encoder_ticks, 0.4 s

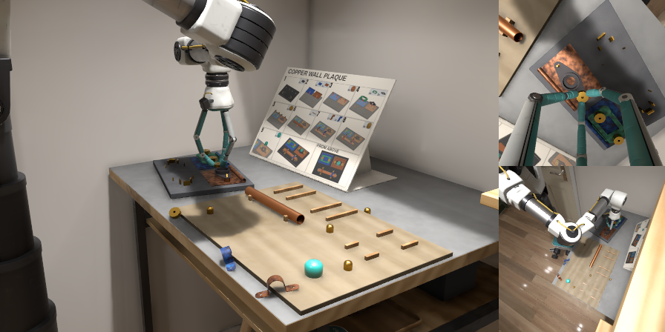R joints 58 24 -83 94 61 -86 -15, 550 -38 45, 0 0 -100, 10 100 0, 18, tips 0 -15 199, 15 8 199, -13 7 199. Torso joints 479. Base. Camera -274 -927 406, 69 66 -29, 69 -73 -1
2713,2324,1105,3117,2739,1073,1874,18,0,-15,199,15,8,199,-13,7,199,479,0,0,2048

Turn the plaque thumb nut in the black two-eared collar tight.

2632,2297,1214,3107,2665,1001,2537,3,0,2,193,-9,-4,190,8,-5,190,479,0,0,2048
